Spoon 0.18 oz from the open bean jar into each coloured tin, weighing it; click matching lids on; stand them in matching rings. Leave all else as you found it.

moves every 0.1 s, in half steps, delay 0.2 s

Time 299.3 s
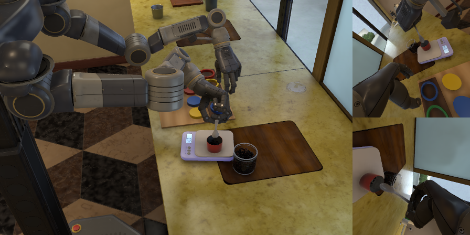C539 R525680462503555417600506508000t518535606i519554608m505534595r490542559l478540553e487624429 L535694531500600500466500594065t515494624i524414625m507413625r490460566l479461560e456661545

R554498446497500499500e501484467
R556500445
R553506449
R546514456
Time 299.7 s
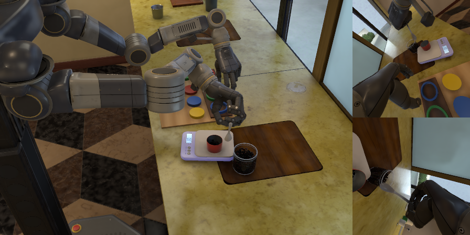C539 R536679452503554416600506507000t518535606i519554608m505534595r490542559l478540553e488621422 L535694531500600500466500594065t515494624i524414625m507413625r490460566l479461560e456661545

R532528471
R517542485
R506546494504498500500
R499542498512498500500e498518492
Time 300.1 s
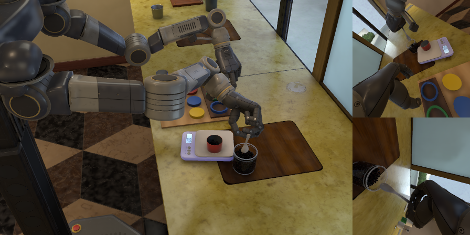C539 R545684444503554416600506507000t518535606i519554608m505534595r490542559l478540553e488625419 L535694531500600500466500594065t515494624i524414625m507413625r490460566l479461560e456661545

R497534495523500500500e498510478
R497526490531500500500
R498524489535500500500
R498524489539500500500
